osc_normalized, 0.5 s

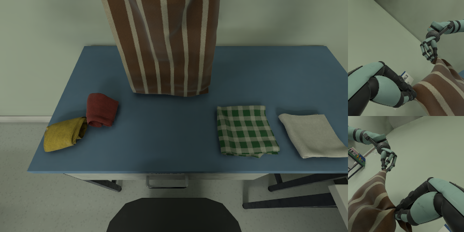R 555 -69 1229, 27 57 -78, 33 70 63, 0, tips 13 30 105, 18 41 105, 5 43 106. L 555 145 1244, 27 -58 -77, -33 70 -64, 0, tips 11 -38 103, 17 -35 103, 3 -42 107. Base. Head 0 48. Camera 168 0 1296, 51 0 -86, 0 -100 0

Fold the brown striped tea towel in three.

[-0.207, -0.009, -0.201, -0.055, 0.023, 0.065, 1.00, 0.000, 0.000, 0.000, 0.000, 0.000, 0.000, 0.000, 0.000, 0.000, -0.205, -0.006, -0.199, 0.067, 0.023, -0.073, 1.00, 0.000, 0.000, 0.000, 0.000, 0.000, 0.000, 0.000, 0.000, 0.000, 0.000, 0.000, 0.000, 0.000, 0.000]
